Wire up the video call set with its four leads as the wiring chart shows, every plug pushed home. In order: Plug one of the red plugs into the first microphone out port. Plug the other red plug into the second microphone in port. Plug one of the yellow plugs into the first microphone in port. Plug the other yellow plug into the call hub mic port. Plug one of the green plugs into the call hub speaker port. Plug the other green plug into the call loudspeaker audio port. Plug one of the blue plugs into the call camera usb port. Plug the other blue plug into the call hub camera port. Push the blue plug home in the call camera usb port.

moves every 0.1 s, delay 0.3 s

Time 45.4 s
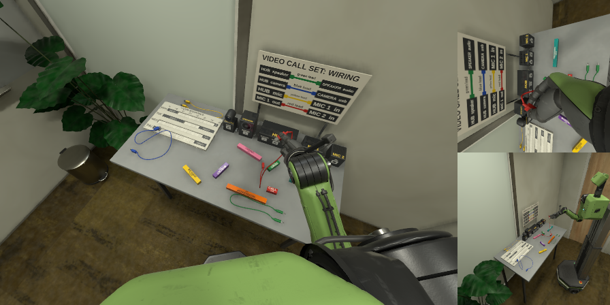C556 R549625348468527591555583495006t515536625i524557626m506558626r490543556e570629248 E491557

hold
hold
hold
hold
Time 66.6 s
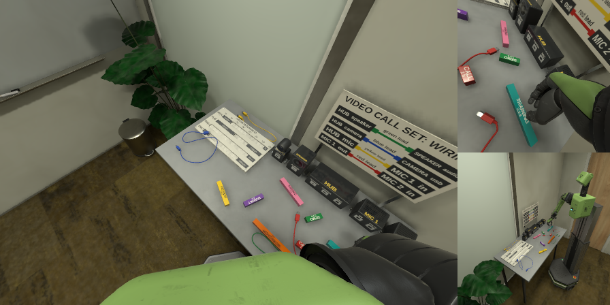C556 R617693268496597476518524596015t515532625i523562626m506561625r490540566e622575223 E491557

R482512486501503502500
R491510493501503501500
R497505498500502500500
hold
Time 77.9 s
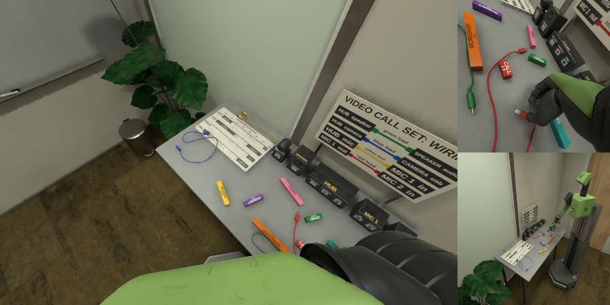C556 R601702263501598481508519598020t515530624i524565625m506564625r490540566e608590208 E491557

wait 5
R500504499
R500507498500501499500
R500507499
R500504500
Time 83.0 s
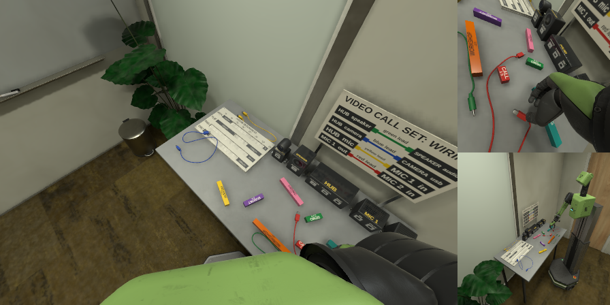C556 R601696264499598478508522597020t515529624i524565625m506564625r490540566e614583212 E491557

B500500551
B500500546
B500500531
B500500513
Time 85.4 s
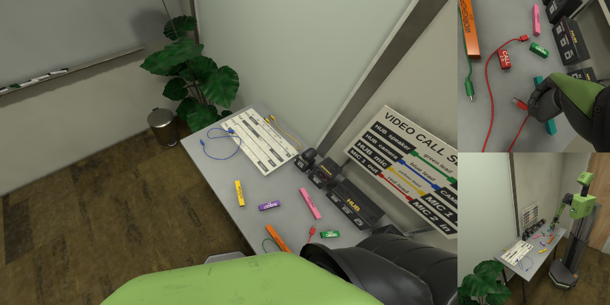C556 R609699243505592460527537589009t515536624i524560625m506560625r490540566e611581206 E491557

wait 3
R496506503503502502500
R493511506505503504500
R495512505504502503500
R498510502502501501500
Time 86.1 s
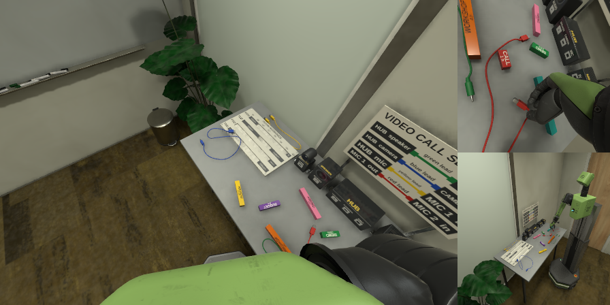C556 R608700243503592462528536589012t515533624i524560625m506561625r490540566e610582205 E491557

R500507501
R500505500
R500504500500500500500
R500503500
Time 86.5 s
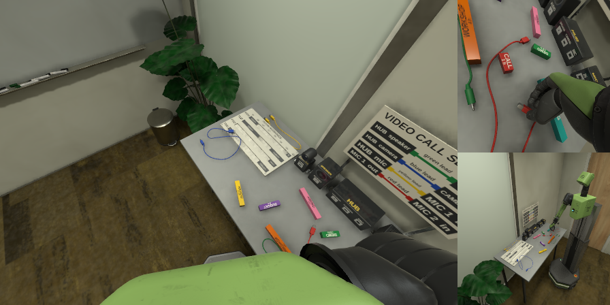C556 R607705245500594466529533590012t515533624i524560625m506561625r490540566e607587204 E491557

R500502499
R499502497
R499503497
R499503497
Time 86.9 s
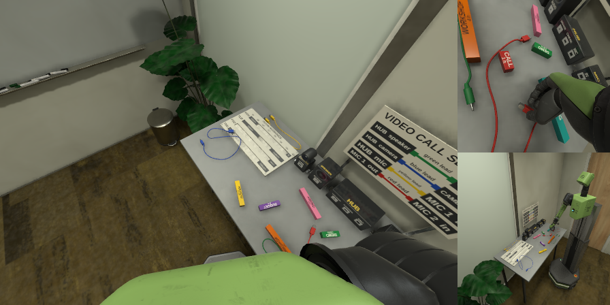C556 R607706244501594466529533590014t515532625i524560625m506561625r490540566e606588203 E491557

hold
Rt500502499
Rt501503499
hold
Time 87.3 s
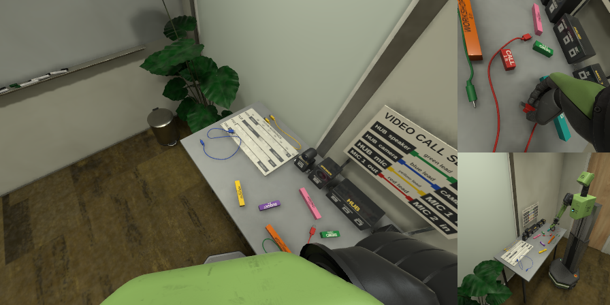C556 R607706243500594466529533590015t515531625i524561625m506561625r490540566e605589203 E491557

hold
Rt501504499i499499500m500499499
Rt501511497i499495499m500495498r500500498
Rt502518494i498492497m500491496r500500497
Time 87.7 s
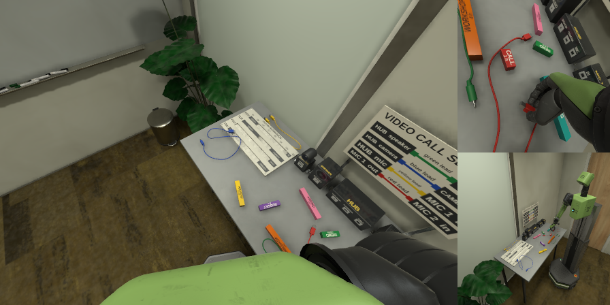C556 R607706243500594466529533590014t515531624i524561625m506561625r490540566e605589203 E491557

Rt502521493i498490497m499490496
Rt502516495i499493498m499494498r500500497
Rt502511497i500496499m500495498r500500497
Rt502504499i500499500m500497499
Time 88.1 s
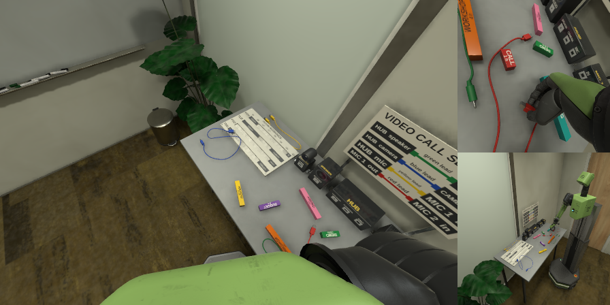C556 R607706243500594466529533590009t514534623i523558624m506559624r490540564e605589203 E491557

Rr500501498
hold
R500501499
R501498499i500499499m500498499r500500501
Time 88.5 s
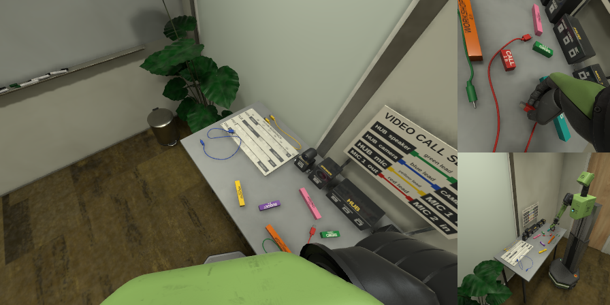C556 R607706244500594466529533590010t514534624i523558625m506559625r490540561e605588203 E491557

R501493499499500500500
R500486500t501506499m500497499
R500481501498500500500t500506499i500498500m500495498
R499484500496501498500t500507499m500494498
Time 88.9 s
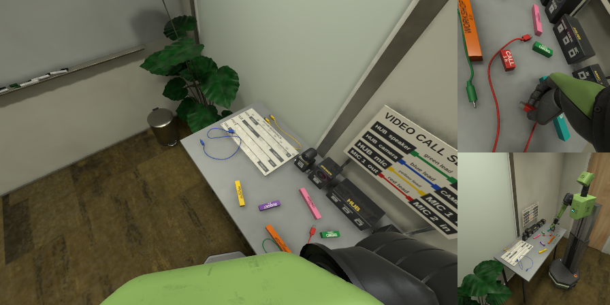C556 R607705243500594465529533590009t515535623i523558624m506560625r490541561e606587203 E491557

R498489500495501496500t500508498i500496499m500493497r500500499
R499494500497501496500t500510497i500496499m499492497
Rt500511497i500495499m499491496r500501498
R500500500500500500500t501512496m499490496
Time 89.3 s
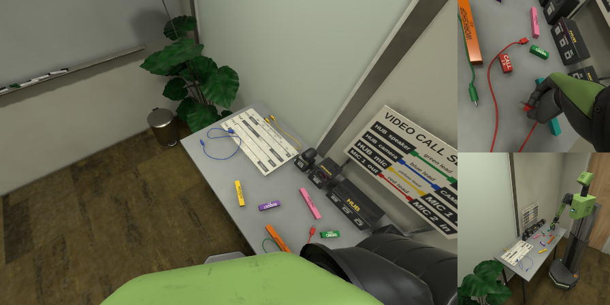C556 R607698243503592461531537588008t515536624i523558625m507560626r490541561e611581205 E491557

Rt501513495i499494498m500490495
Rt501514495m500489495r500500499
R500504500503499504500t501515494i498493497m499488494
R501509500508497509500
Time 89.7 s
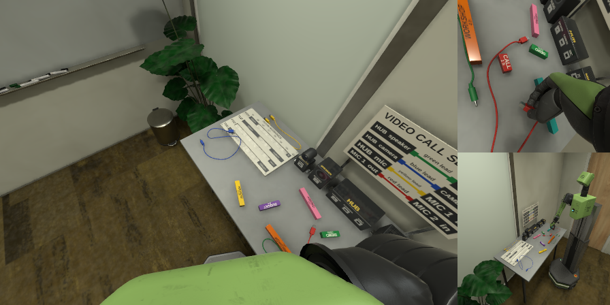C556 R607698243504591460531537587007t515536624i524557625m506560626r490542559e611581205 E491557

R502509499510497511500t502517494i499493497m499487493r500501498
R502507499510497511500
R502504498510497511500t502518494i499491497m500486493
R501502497510497511500
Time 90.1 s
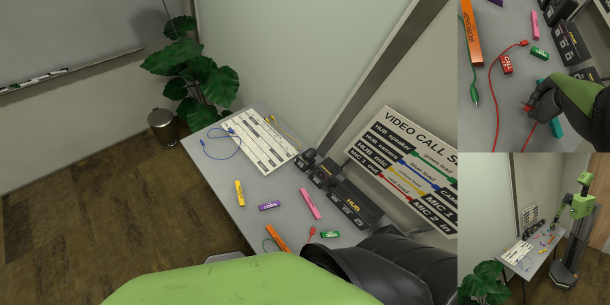C556 R607701244495595468525532591006t514537623i523557625m506559626r490542558e610582205 E491557

R500505497507499506500
R500511499503501500500
R499511500501502498500
R499509500501501498500
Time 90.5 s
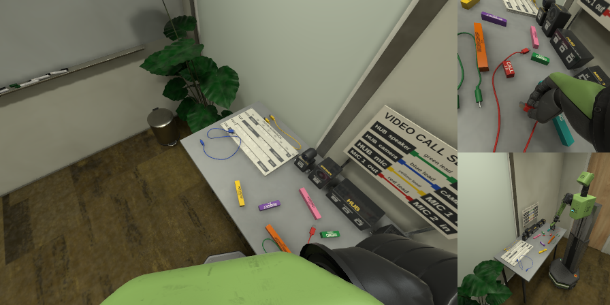C556 R607703243482596480517523596006t514537624i524556625m507560626r490543557e609583204 E491557

hold
R501504498t502518493i499495498m499490495r500500499
hold
Rt501516494i499497498m499491496
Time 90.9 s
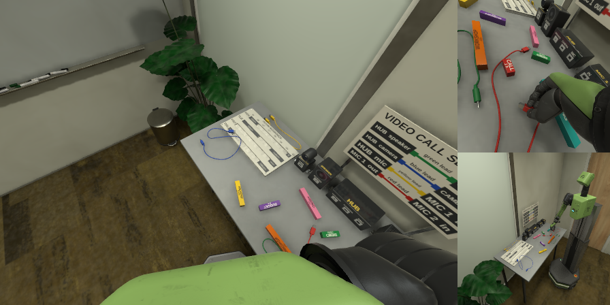C556 R608706244484597482520521596005t515536624i523554624m507559626r490543557e607587203 E491557

Rt500510497i499499499m499494497r500500501
R502504498t500504499i500499500m500498499r500500501
Rt500499500i500500501m500501500
R503504498t500498500i500502500m500502500
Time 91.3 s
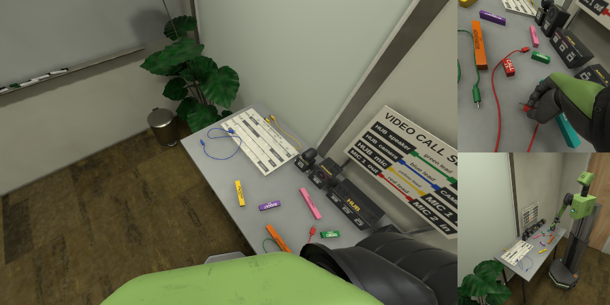C556 R607706244484597482519521596006t516536624i523554624m507559626r490543556e607587203 E491557

Rt500498500i500503500m500504500r500500499
R501502498
R501499500500500500500
R501494500499500501500i501502501
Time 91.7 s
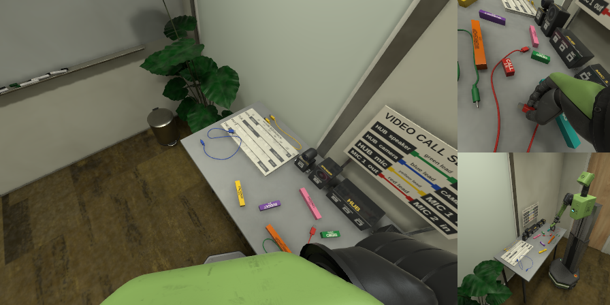C556 R608706243484597482520521596012t517531624i523555624m507561625r490543557e606587203 E491557

R501489500498499502500
R504487499500498504500t499501500i500502501r500499503
R508487498503498507500i500503500r500499505
R509490497504499507500t499500500i500503500r500499506
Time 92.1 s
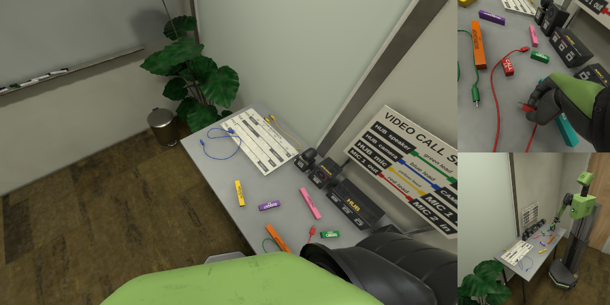C556 R607704243483597481519523596013t516532624i524557624m507562625r490543556e608584204 E491557

R509493498504499506500r500499506
R506496498i500502501m499500500r500499505
R502499499501500501500r500499504
hold
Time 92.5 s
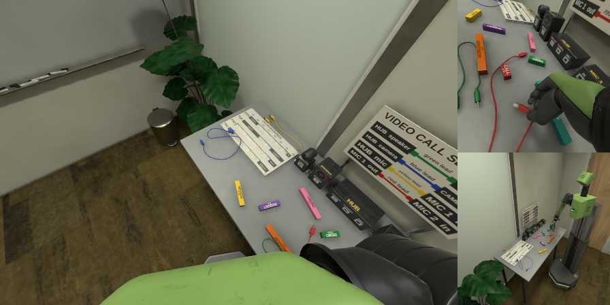C556 R611700242474595485514520597014t515532624i524561625m507562625r490541562e611581206 E491557

R500500500
hold
hold
hold
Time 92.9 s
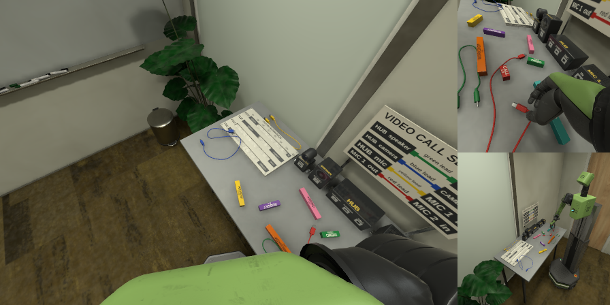C556 R611699242473595485514519597015t515532624i524562626m506562625r490540566e611581206 E491557

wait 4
R495503505498498495500
R490506510496497491500
R487506512495496489500
R488504511496496490500
R493505507498498493500
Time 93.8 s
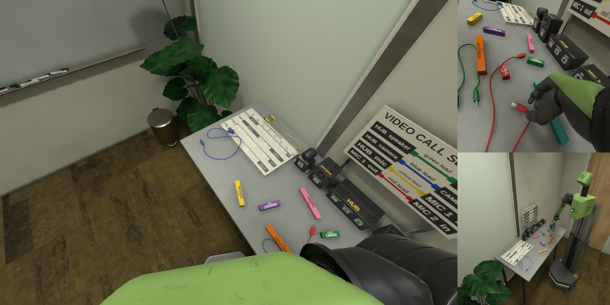C556 R610700244478596483513520597015t515532624i524562626m506562625r490540566e611582206 E491557

R498507502
R500506499500501499500
R500505499500501499500
hold
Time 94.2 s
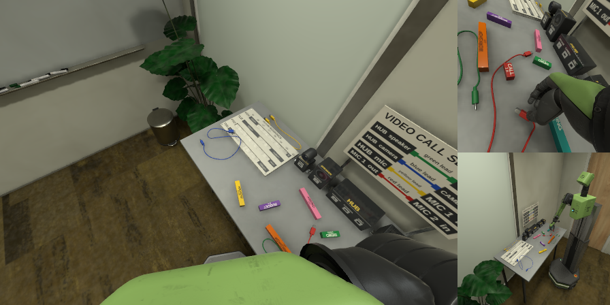C556 R607703247490597478512523597015t515532624i524562626m506562625r490540566e609584205 E491557

R499502500
R499502498t500499501
R500502496
R500502494
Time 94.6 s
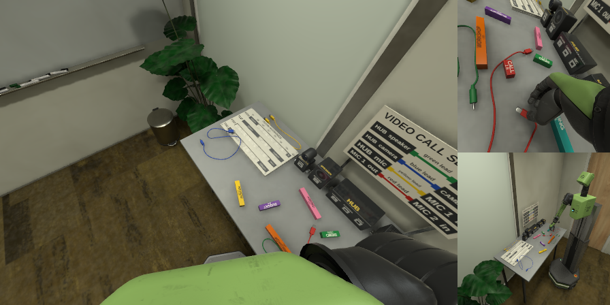C556 R607705247492597478514523596014t515533624i524562626m506562625r490540566e608586204 E491557

R500503494t501499500
R499504495
R499504496
R499504496t500501500
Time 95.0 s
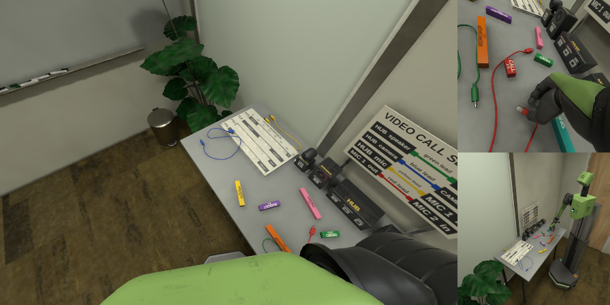C556 R607705245491597478513523596015t515532625i524562626m506562625r490540566e607586204 E491557

R499504496t500502500
R499502497
Rt500502500
hold
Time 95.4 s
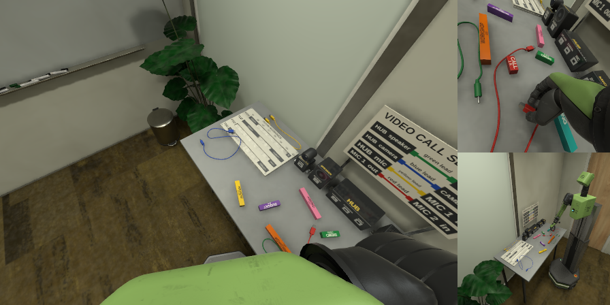C556 R606707243491597478514523596017t515530625i524562626m506562625r490540566e605587203 E491557

hold
Rt500502499
Rt500503499
Ri499499499
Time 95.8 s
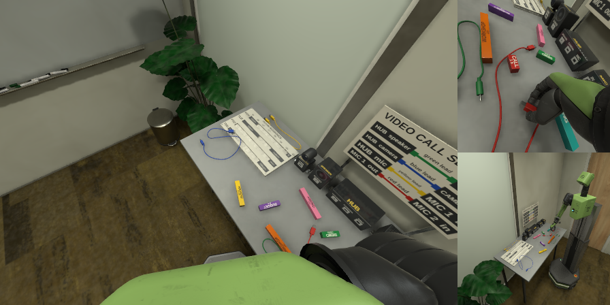C556 R606707243492597478514523596017t515531625i524562626m506562625r490540566e605587202 E491557

Rm500499500
R500501500i499498499
R500501499
R500501499i500498500
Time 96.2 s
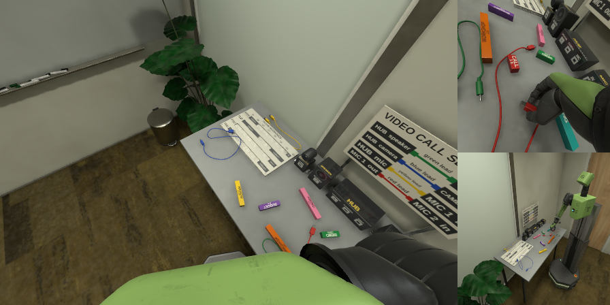C556 R606707243491597478514523596016t515531624i524563625m506563625r490540566e605587202 E491557

hold
R500501499
R500501499500500500500t500503499
Rm501500500
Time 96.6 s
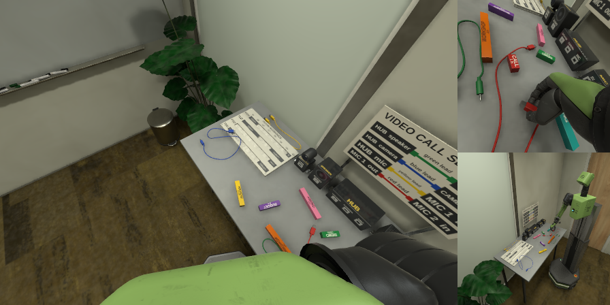C556 R606707243492597479514522597016t515531624i523562625m506562625r490540566e605588202 E491557

Rt500508498i500498499m500498499
Rt501515496i499494499m500494498r500500497
Rt502522492i499491497m499491496
Ri499491497r500500497
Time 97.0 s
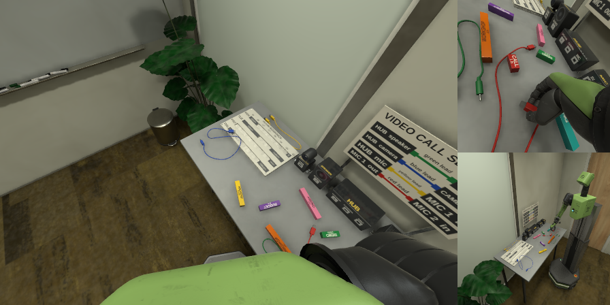C556 R607707243492597479514522597015t515531624i523561625m506561625r490540566e605588202 E491557

Ri499491497r500500497
Rm500491496r500500497
Rt503520493
Rr500500497
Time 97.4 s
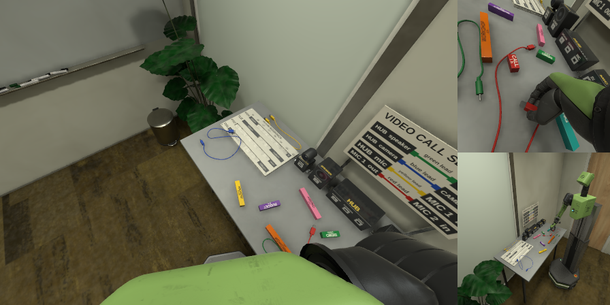C556 R607707243492597479514522597012t515533624i523560625m506560624r490540563e605588202 E491557

hold
R500498499
R500494499499500501500r500501498
R500489500501499504500
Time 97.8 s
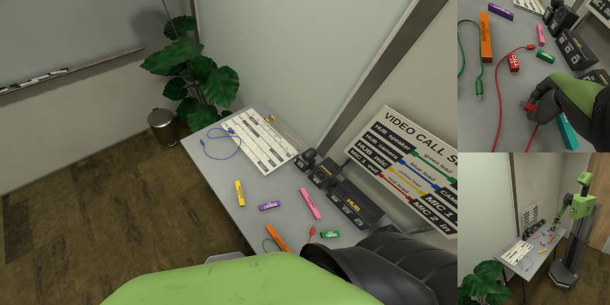C556 R606707243492597479514522597012t515533624i524560625m507560624r490540559e605588202 E491557

R502483499505497510500
R502482499508497513500i498490497r500501499
R502486498508498512500
R501492499506499508500
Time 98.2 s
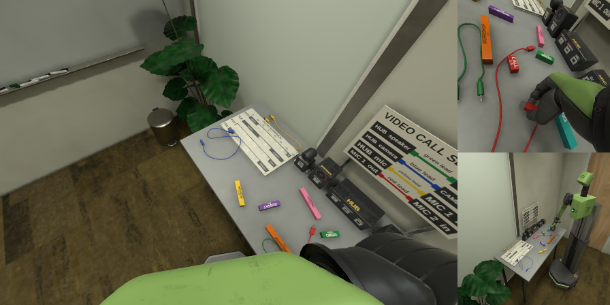C556 R606704243487597480511522597012t515533624i524561625m507560624r490541557e608583203 E491557

hold
R500499500501500501500
hold
hold
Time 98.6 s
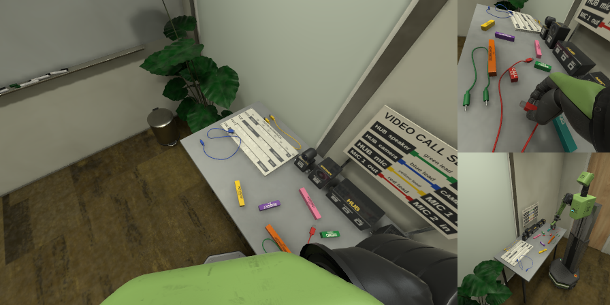C556 R607699242473596488506514599012t515533624i523561625m507560624r490542556e610582204 E491557

R501494504502503506500
R503488509504506513500
R505483514504506516500
R505480517503506516500
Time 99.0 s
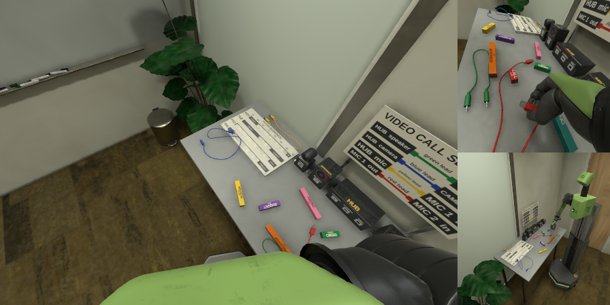C556 R607699242472595489506513599012t515533624i523561625m507560624r490542556e610582205 E491557

R505477521501505517500
R505474525499504517500
R506472530497504517500
R506471534495503517500
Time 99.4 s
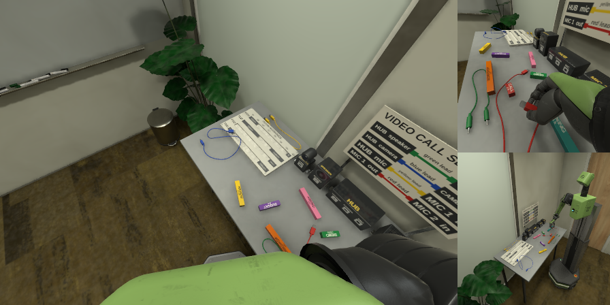C556 R608690249449586497513511599012t515533624i523561625m507560624r490542556e614580211 E491557

R506471538494502515500
R506472540492502514500
R505476540490503511500
R503483538490504507500
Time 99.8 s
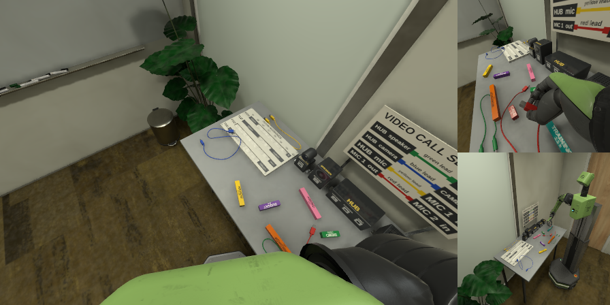C556 R610678263429571495514520597012t515533624i523561625m507560624r490542556e622574223 E491557

R500501530494507498500
R497518522497509489500
R496524516499509484500
R497523514499509483500
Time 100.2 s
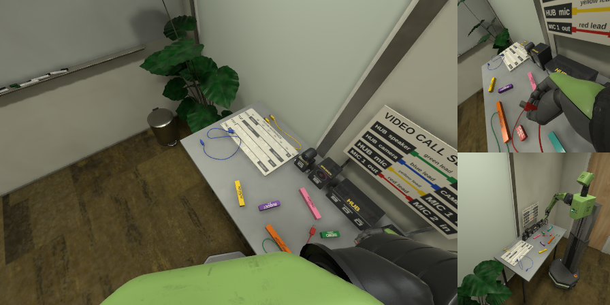C556 R611669279421560490515535593012t515533624i523561625m507560624r490542556e626569234 E491557

R498520513498509484500
R498517513497509484500
R499514511497510484500
R500511509497510484500
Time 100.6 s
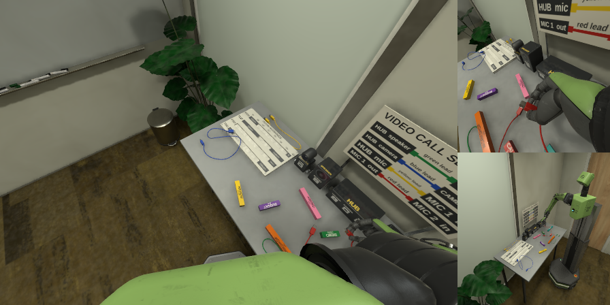C556 R610679287435576498535531588012t515533624i523561625m507560624r490542556e625572233 E491557

R500507507497509484500
R500503505496509485500
R500500504495509485500
R500498502495510485500
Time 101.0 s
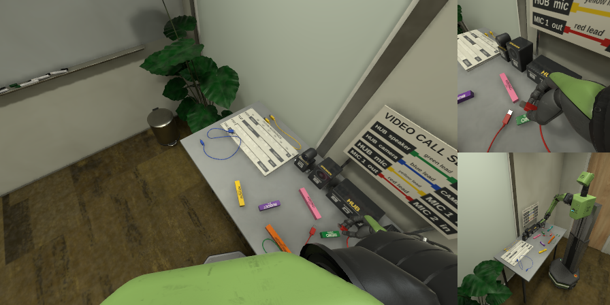C556 R611685291455589503554525581012t515533624i523561625m507560624r490542556e624575230 E491557

R500495499495510486500
R499491497494510486500
R499488494494510486500
R499486493493510487500
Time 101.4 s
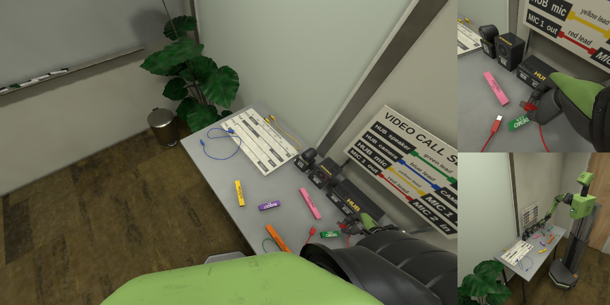C556 R611685293476597502569516570012t515533624i523561625m507560624r490542556e622579228 E491557

R499483490493510487500
R498480488493510487500
R497477486492510488500
R496476484492510488500
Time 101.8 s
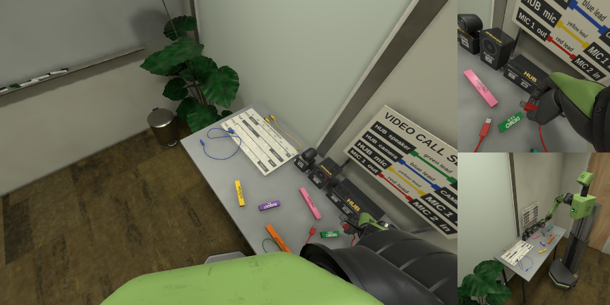C556 R612680290493600496580508560012t515533624i523561625m507560624r490542556e621581228 E491557

R495473482491510488500
R495473482492510489500
R497483488495506493500
hold
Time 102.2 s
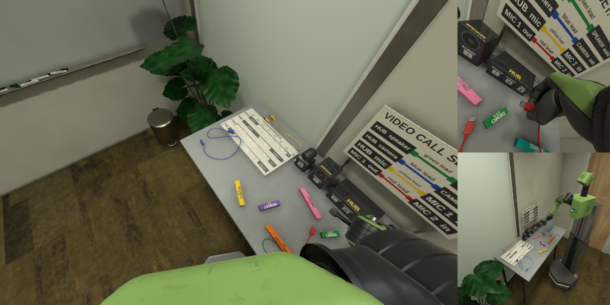C556 R611671284510598485588498547012t515533624i523561625m507560624r490542556e619584226 E491557

hold
hold
R500500500
hold
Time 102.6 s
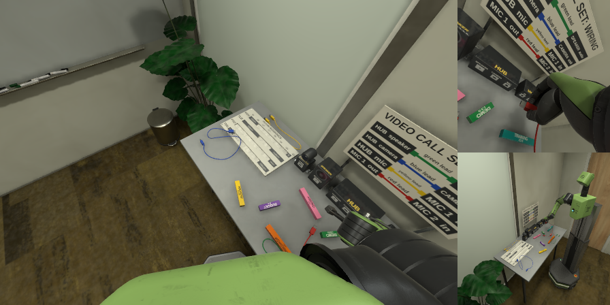C556 R610663279519595476592492539012t515533624i523561625m507560624r490542556e618587226 E491557

B500500494
B500500479
R500500499500501500500 B500500461
B500500446
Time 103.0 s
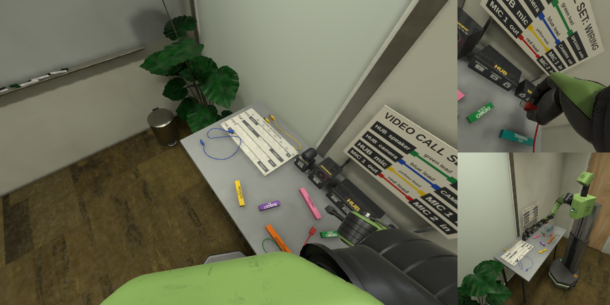C556 R611663279519595476592492539012t515533624i523561625m507560624r490542556e618587225 E491557

R501500498500500500500 B500500439
B500500438
B500500445
B500500457
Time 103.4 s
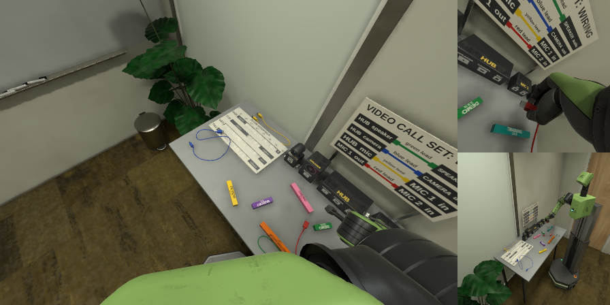C557 R610663278519595476592492538012t515533624i523561625m507560624r490542556e617587225 E491557

B500500474
hold
R499500502
hold
